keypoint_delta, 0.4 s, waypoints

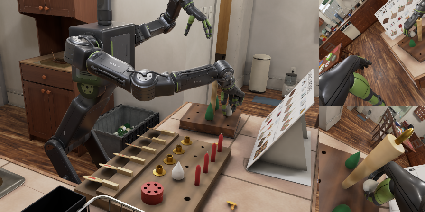R 299 492 1206, 0 100 1, 67 -1 74, 28, tips 14 24 124, 23 67 125, 6 67 125, -10 43 56, -22 42 51. L 195 243 1586, 0 100 0, -91 0 41, 96, tips 15 12 123, 21 -106 124, 4 -106 125, -13 -107 122, -28 -104 102. Base. Camera 563, 1 37 93, 100 -3 0

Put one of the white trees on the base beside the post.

R501507500509500510489501488t502520494i499490497m500491497r500500500l501499501 L500500500 B500500500
